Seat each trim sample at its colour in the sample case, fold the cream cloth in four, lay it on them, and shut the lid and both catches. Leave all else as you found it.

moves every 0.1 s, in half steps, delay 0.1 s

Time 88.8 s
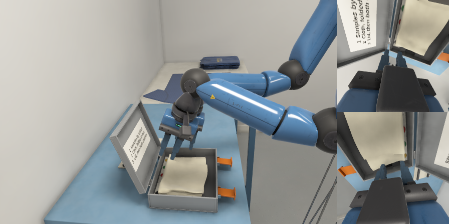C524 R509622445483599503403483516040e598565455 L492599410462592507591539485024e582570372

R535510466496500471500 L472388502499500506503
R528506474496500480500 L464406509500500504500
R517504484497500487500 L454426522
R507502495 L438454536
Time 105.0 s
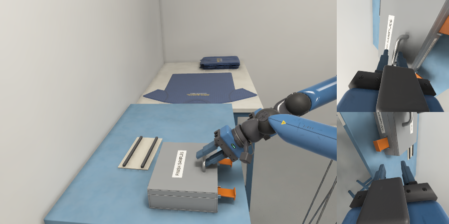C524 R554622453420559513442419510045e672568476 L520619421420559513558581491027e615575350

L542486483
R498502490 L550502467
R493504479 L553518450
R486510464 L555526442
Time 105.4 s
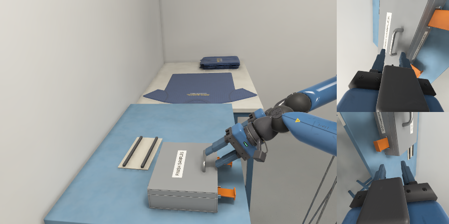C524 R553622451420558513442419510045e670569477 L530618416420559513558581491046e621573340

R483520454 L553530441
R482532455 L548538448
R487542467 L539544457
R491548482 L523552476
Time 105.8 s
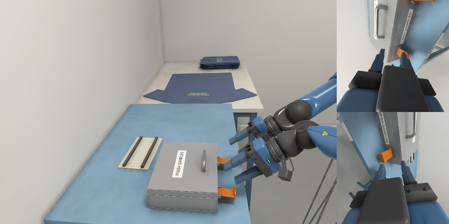C524 R550628442420558513443419509045e661572476 L541626404420558513558581491046e626569328

R491548496 L507556490
R480534504 L487544500
R471516506500500500500 L473528505
R476492504 L473502505
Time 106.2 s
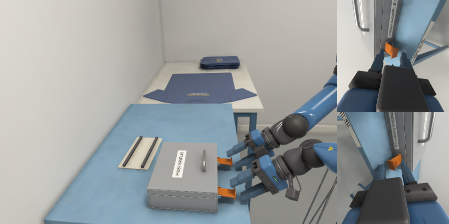C524 R546636441420558513443419509045e656573472 L541636402420558513558581491046e625570332

R483474503 L479480503
R486464502 L484466501
R484460501 L486460502
R479464503 L480462504
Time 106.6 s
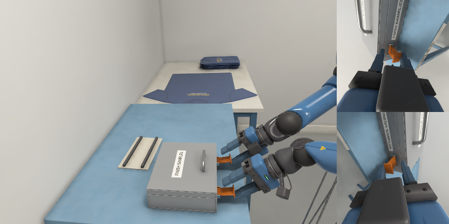C524 R542631442420558513442419509045e656573471 L536631402420558513558581491046e627570333

R473470505 L473468505
R472476506 L471474506
R476480504 L473478505
R481486502 L479484503
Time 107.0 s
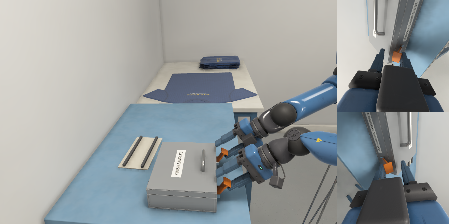C524 R537625443420558513442419509045e654574469 L531625403420559513558581491046e627571337

R488492501 L486490502
hold
R499498502
hold
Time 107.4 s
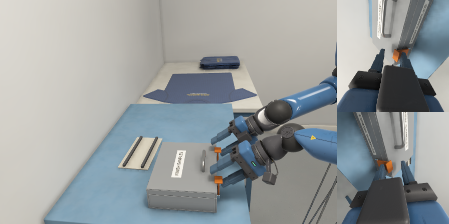C524 R535623443420558513442419509045e653574468 L528623404420558513558581491046e627571338

R500500500
hold
R505500498 L505498498
R512496499 L513496497
R523492498 L524492496
R534484494 L533484496
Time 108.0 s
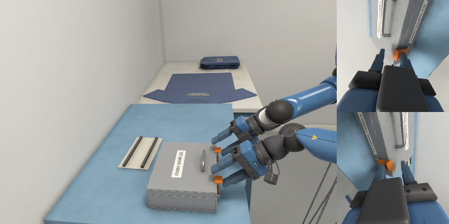C524 R536623443420558513442419509045e655574470 L530623403420558513558581491046e628571335

R542464492 L541464493
R546446492 L546446492
R546438493 L546440493
R539442493 L541442493
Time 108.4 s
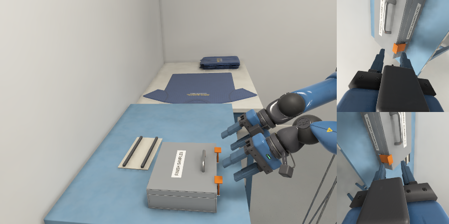C524 R546614441420558513442419509045e662571476 L540614402420558513558581491046e628567326

R527458495 L527458495
R514474498 L514474498
R507488499 L507488499
hold
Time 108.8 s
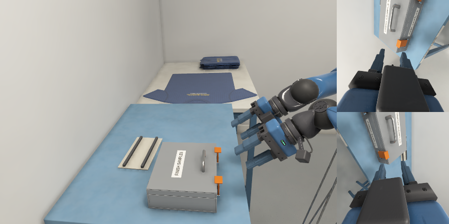C524 R551605440420558513442419509045e664570480 L545605401420558513558581491046e627566322

hold
hold
hold
hold
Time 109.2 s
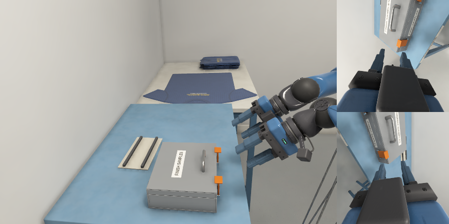C524 R552605440420558513442419509045e664570480 L545605401420558513558581491046e627566321

hold
hold
hold
hold
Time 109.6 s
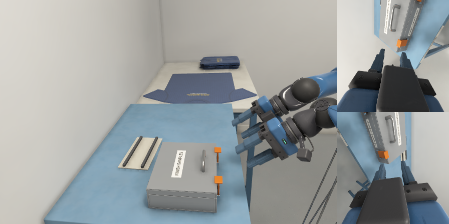C524 R551605440420558513442419509045e664570480 L545606401420558513558581491046e627566322

done
